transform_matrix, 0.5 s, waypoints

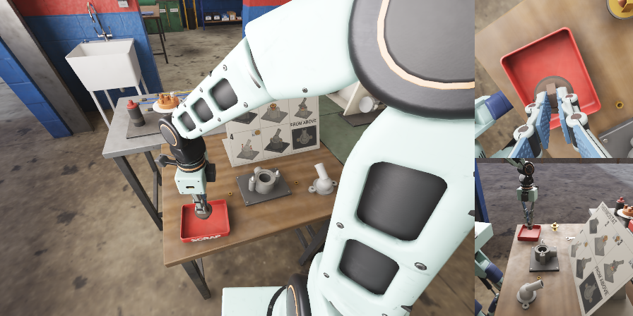R 303 232 963, 0 0 -100, 100 -2 0, 11. Base. Camera 1 134 1459, 71 -1 -71, -2 -100 0
matrix: 0.022 1.000 -0.002 0.303 1.000 -0.022 0.000 0.232 0.000 -0.002 -1.000 0.963; gripper: 0.011
base: 0.000 0.000 0.000

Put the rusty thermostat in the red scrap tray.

matrix: 0.021 1.000 -0.002 0.301 1.000 -0.021 0.001 0.232 0.001 -0.002 -1.000 0.927; gripper: 0.000
